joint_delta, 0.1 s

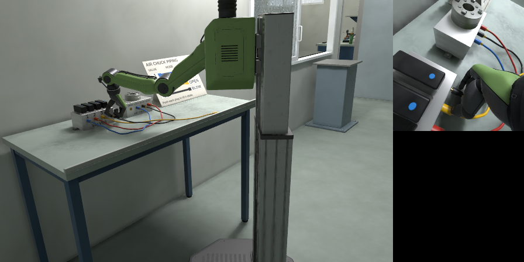R joints 48 16 55 -101 121, 643 -348 893, 41 28 -87, -54 -69 -48, 11, tips 18 28 106, 17 65 108, 6 43 73, -10 40 65. Torso joints 728. Base. Camera 57 1187 1343, 9 -94 -32, -100 -8 -4

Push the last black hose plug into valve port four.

R499500502499500501t500500500i500500500m500500501r500500500 B500500500
